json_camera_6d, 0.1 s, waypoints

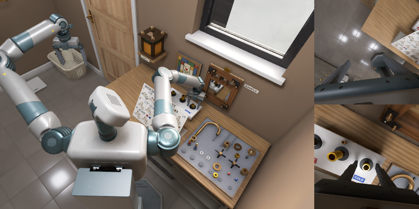R 288 12 1538, -2 63 78, 90 34 -26, 70. L -508 -258 1178, -2 63 78, 100 3 1, 128. Base. Camera 1279, 2 -63 -78
{"right": {"position": [0.288, 0.012, 1.538], "rotation": [0.429, -0.697, 0.575, 0.903, 0.345, -0.255], "gripper": 0.070}, "left": {"position": [-0.508, -0.258, 1.178], "rotation": [0.016, -0.776, 0.630, 1.000, 0.025, 0.005], "gripper": 0.128}, "base": [0.000, 0.000, 0.000]}

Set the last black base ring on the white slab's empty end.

{"right": {"position": [0.293, 0.000, 1.515], "rotation": [0.436, -0.693, 0.573, 0.900, 0.351, -0.261], "gripper": 0.070}, "left": {"position": [-0.507, -0.258, 1.179], "rotation": [0.017, -0.777, 0.630, 1.000, 0.026, 0.006], "gripper": 0.128}, "base": [0.000, 0.000, 0.000]}
